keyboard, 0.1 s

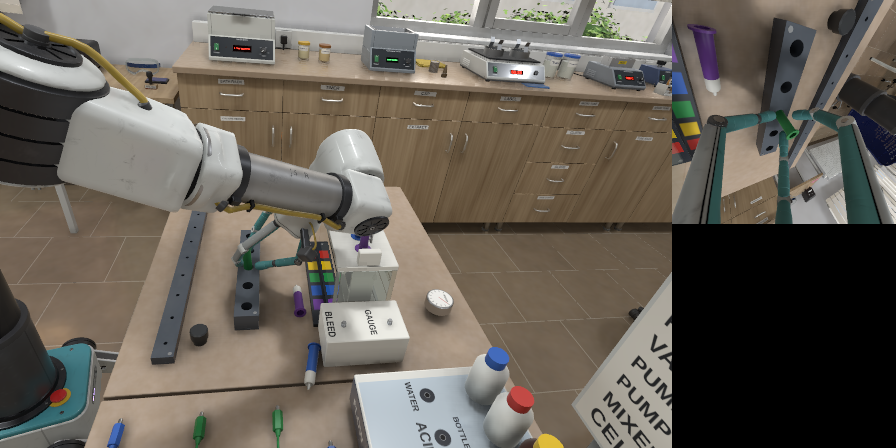R -113 468 565, -53 81 23, -81 -57 14, 30, tips 0 -21 199, 19 10 200, -19 10 199. Base. Camera 526, 6 55 83, 100 -10 0

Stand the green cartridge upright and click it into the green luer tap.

> d2 r5 s1 q1 l2 z2
